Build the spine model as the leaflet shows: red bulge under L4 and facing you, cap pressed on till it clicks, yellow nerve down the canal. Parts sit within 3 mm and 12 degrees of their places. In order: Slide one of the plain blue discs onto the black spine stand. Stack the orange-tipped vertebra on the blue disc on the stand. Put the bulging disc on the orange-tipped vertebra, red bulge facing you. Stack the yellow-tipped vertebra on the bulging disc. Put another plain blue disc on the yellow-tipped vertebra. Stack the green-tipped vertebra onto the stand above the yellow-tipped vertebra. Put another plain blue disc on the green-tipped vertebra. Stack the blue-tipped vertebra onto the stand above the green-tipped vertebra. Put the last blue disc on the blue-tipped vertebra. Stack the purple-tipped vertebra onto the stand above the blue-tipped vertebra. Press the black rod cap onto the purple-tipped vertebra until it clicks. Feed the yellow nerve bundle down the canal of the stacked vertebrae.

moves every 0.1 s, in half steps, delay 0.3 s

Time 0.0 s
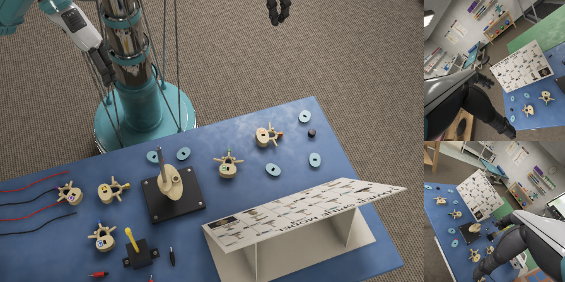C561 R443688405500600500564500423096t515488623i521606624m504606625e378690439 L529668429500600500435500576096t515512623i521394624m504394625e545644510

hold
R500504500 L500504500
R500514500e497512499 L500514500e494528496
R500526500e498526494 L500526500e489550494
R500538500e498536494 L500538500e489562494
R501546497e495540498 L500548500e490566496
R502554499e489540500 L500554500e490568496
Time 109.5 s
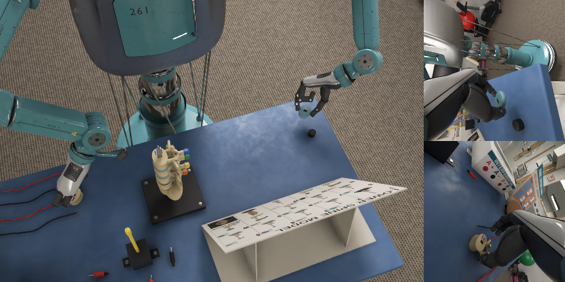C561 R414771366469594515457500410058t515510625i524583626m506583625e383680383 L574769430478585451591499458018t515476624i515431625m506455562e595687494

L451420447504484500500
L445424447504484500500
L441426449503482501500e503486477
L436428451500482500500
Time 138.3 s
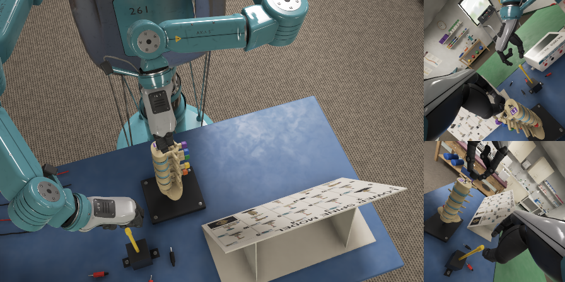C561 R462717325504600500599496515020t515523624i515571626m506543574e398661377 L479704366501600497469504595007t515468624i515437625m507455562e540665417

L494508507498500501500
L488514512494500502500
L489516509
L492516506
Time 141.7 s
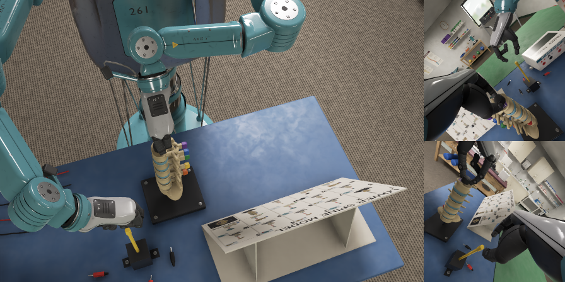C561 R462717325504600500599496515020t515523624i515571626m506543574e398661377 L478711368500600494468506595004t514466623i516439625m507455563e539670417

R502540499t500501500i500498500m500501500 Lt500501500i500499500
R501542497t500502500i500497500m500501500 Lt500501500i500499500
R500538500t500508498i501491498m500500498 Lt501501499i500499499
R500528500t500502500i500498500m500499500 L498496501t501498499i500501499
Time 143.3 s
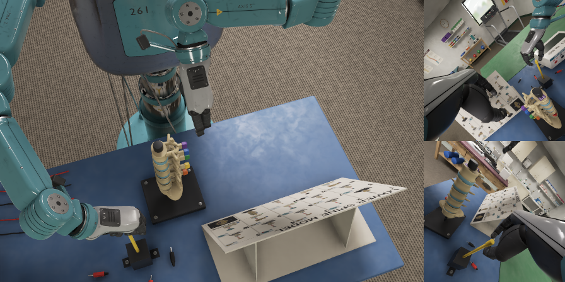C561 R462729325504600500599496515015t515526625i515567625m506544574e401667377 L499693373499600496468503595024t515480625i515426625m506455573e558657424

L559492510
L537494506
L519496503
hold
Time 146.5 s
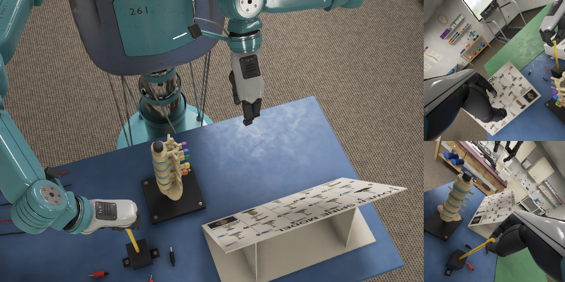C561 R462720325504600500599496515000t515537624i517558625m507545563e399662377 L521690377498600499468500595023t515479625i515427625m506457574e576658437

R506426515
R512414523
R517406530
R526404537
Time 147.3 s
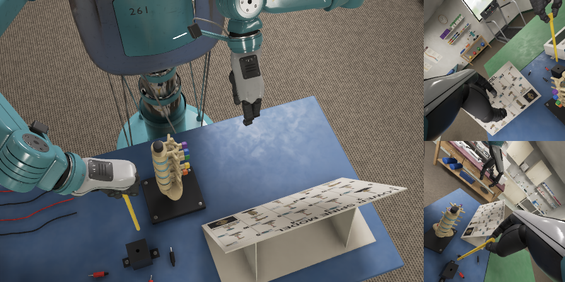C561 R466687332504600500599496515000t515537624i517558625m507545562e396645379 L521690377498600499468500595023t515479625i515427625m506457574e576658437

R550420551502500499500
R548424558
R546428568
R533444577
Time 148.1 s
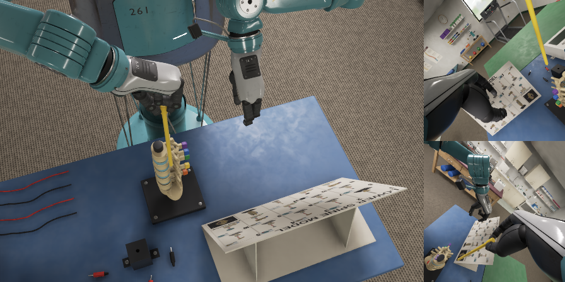C561 R485653356504600500599496515000t515537624i517558625m507545562e402625386 L521690377498600499468500595023t515479625i515427625m506457574e576658437

R497504512
hold
hold
hold
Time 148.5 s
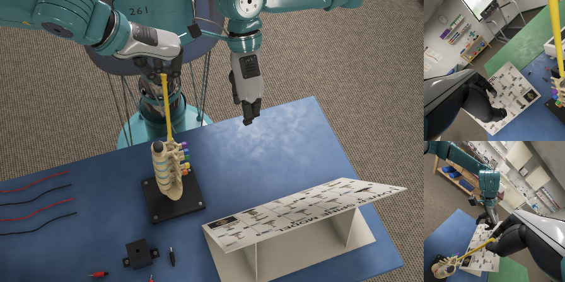C561 R484652369504600500599496515000t515538624i516558625m507545562e395623389 L521690377498600499468500595023t515479625i515427625m506457574e576658437

hold
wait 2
R497512499
R495524498501500497500
R495532498
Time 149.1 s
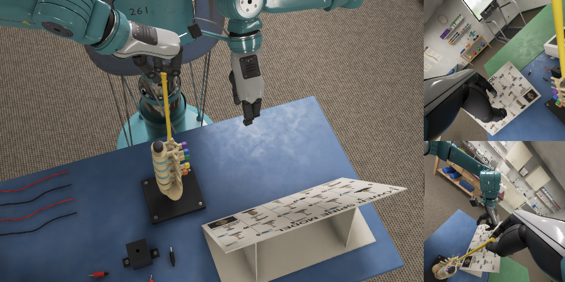C561 R484652369504600501599496515000t515538624i516558625m507545562e395623389 L521690377498600499468500595023t515479625i515427625m506457574e576658437

R497536497501500497500
R497538499
R500542500
R500548500
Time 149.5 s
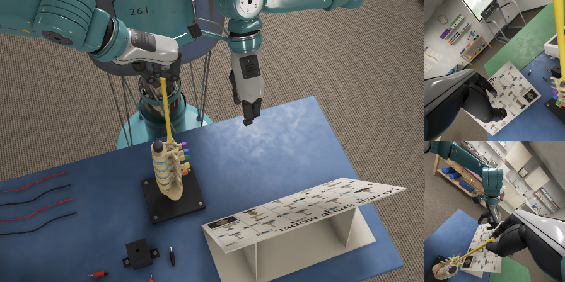C561 R483657369505600501599494515000t515538624i516558625m507545562e393626388 L521690377498600499468500595023t515479625i515427625m506457574e576658437

R500554500e491514495
R500560500
R500564500
R500566500
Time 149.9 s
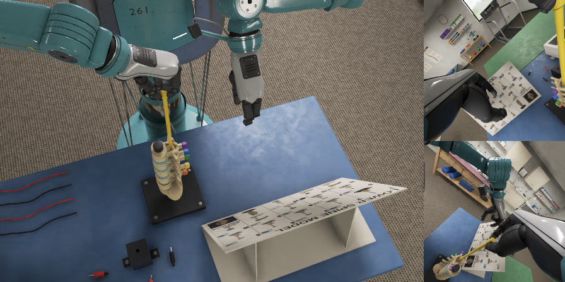C561 R483666369506600501599494515000t515538624i516558625m507545562e390630386 L521690377498600499468500595023t515479625i515427625m506457574e576658437

R500566500
R498566501e499522492
R498564501e500518494
R500564500
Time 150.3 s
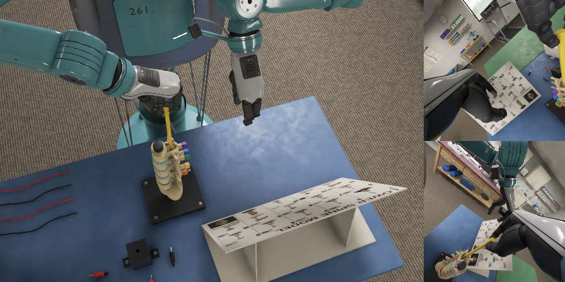C561 R483678369506600501599494515000t515538624i516558625m507545562e389635384 L521690377498600499468500595023t515479625i515427625m506457574e576658437

R500564500
R500554500
R500540500
R500522500
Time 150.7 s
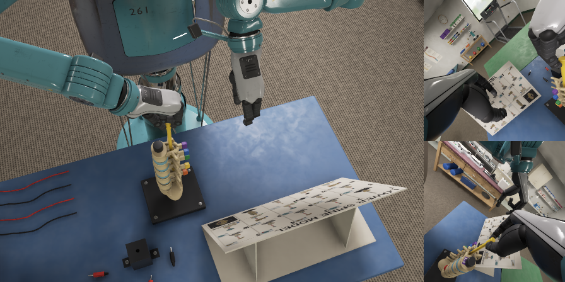C561 R483694369506600501599494515000t515538624i516558625m507545562e389640383 L521690377498600499468500595023t515479625i515427625m506457574e576658437

hold
hold
hold
R499506498
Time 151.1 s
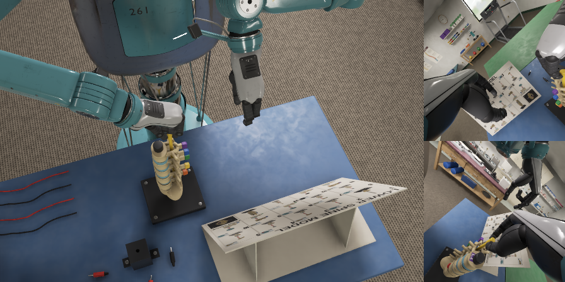C561 R483702369506600501599494515000t515538624i516558625m507545562e389644381 L521690377498600499468500595023t515479625i515427625m506457574e576658437

R499512498
R500512500
R501510502498500501500
R503508501499500503500
R503504501
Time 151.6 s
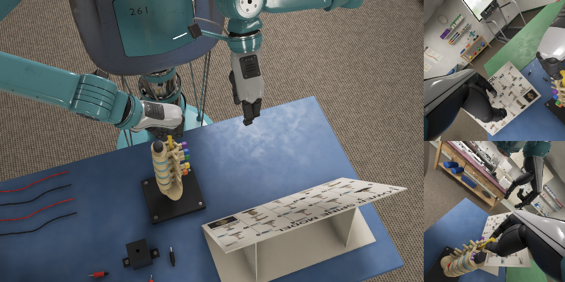C561 R483704369506600501599494515000t515538624i516558625m507545562e389645381 L521690377498600499468500595023t515479625i515427625m506457574e576658437

hold
hold
hold
R500500500
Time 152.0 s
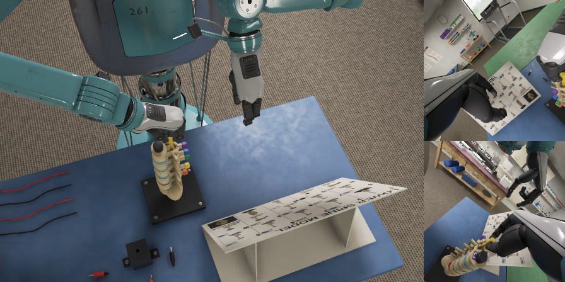C561 R483705369505600501599495515000t515538624i516558625m507545562e390645381 L521690377498600499468500595023t515479625i515427625m506457574e576658437

hold
Rt502516494i503482493
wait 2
Rt501508497i501491497
Rt500501500i500501500
Rt500499500
Rt500499500i500502500
Rt501498500i500502500
hold
Rt500499500
Rt500498500i500499500m500500502
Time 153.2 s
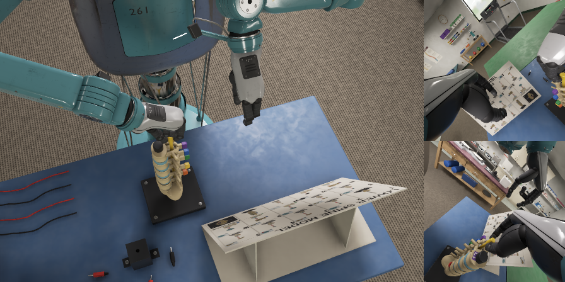C561 R483706369505600501599495515003t515535624i516561625m507545562e390645381 L521690377498600499468500595023t515479625i515427625m506457574e576658437

Ri500499500m500499507
R503500501i499500500m500499505
R505500502t500499500m500499507
Rm499501504e507488501
R503500501
R503500501m500500502
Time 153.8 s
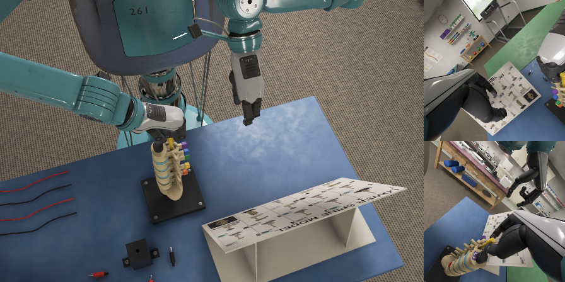C561 R483706369505600501599495515005t516533624i516561625m507544568e390645381 L521690377498600499468500595023t515479625i515427625m506457574e576658437

hold
R502500499
Rm500500502
hold
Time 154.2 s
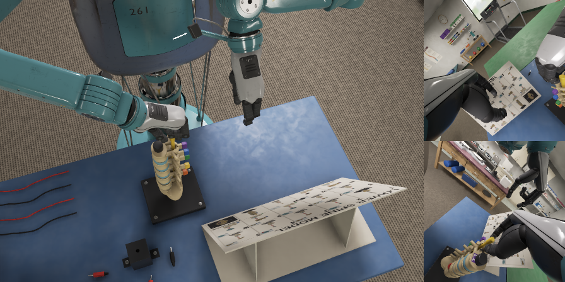C561 R484706369505600501599495515006t515532624i515562626m506545572e391644381 L521690377498600499468500595023t515479625i515427625m506457574e576658437

Rm500500501
hold
hold
Rt500495500i500505500
Rt500492500i500507500
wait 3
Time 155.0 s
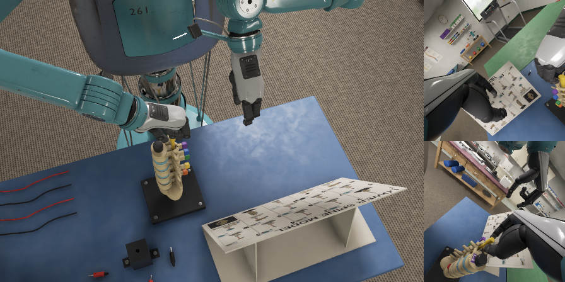C561 R484706369505600501599495515008t515531624i515563626m506544574e391644381 L521690377498600499468500595023t515479625i515427625m506457574e576658437

Ri500501500
R500492500t500496500i500505500
R498476501t500490500i500510500
R485462495i500509500
R462452488
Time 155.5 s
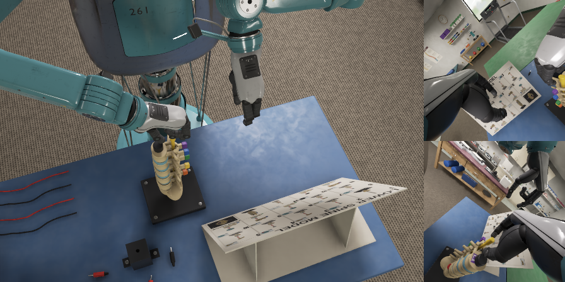C561 R484706369505600501599495515017t515524624i515569626m506544574e391644381 L521690377498600499468500595023t515479625i515427625m506457574e576658437

R439452480
R426458475
R432470477
R449480482e468496516
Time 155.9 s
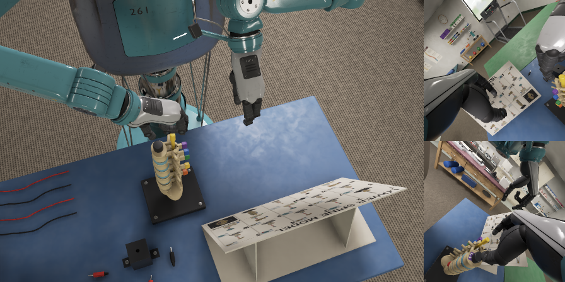C561 R482700369505600501599495515030t515516624i515578626m506544574e387642382 L521690377498600499468500595023t515479625i515427625m506457574e576658437

R472488490e482496510
R490494496e493496505
hold
R500500500
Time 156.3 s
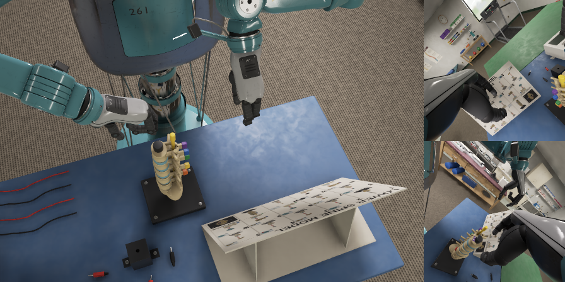C561 R468692364505600501599494515032t515515624i515579626m506544574e376642387 L521690377498600499468500595023t515479625i515427625m506457574e576658437

hold
hold
hold
hold
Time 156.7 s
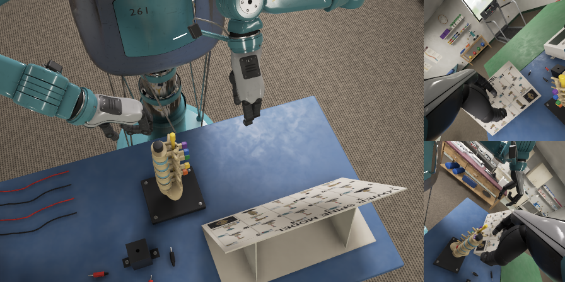C561 R465690363505600501599495515032t515515624i515579626m506544574e375642387 L521690377498600499468500595023t515479625i515427625m506457574e576658437

hold
hold
hold
hold
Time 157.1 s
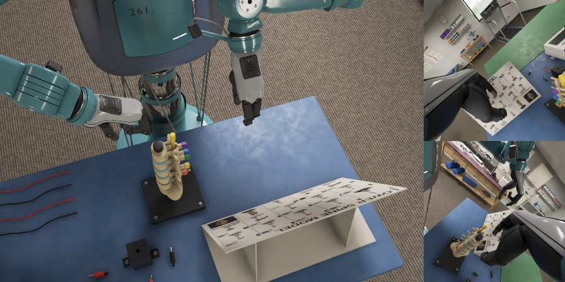C561 R465690363505600501599495515032t515515624i515579626m506544574e375642387 L521690377498600499468500595023t515479625i515427625m506457574e576658437

hold
hold
hold
hold
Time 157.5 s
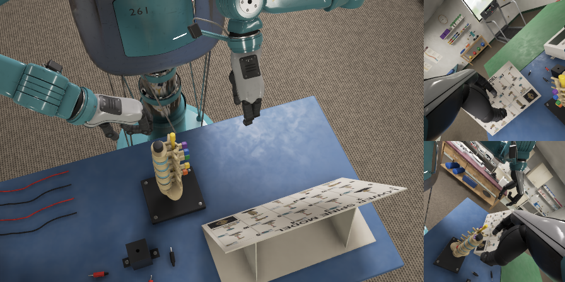C561 R465690363505600501599495515032t515515624i515579626m506544574e375642387 L521690377498600499468500595023t515479625i515427625m506457574e576658437

done
